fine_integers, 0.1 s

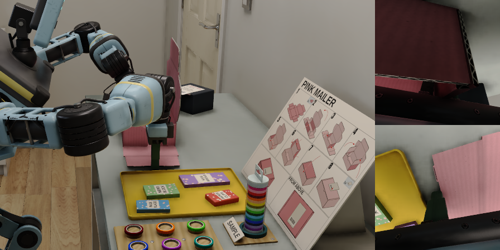R 523 -246 17, 0 -3 -100, 5 100 -3, 0. L 557 146 27, 56 4 -83, 5 99 9, 13. Base. Camera 330 -1576 599, 19 92 -33, 98 -19 5
52325,-24629,1687,-798,-31382,533,0,55700,14620,2666,996,25490,892,1302,0,0,0

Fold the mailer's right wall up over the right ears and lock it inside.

52308,-23917,3014,-710,-31376,373,21,55888,14718,2048,1046,25287,1238,992,-7,-1,0
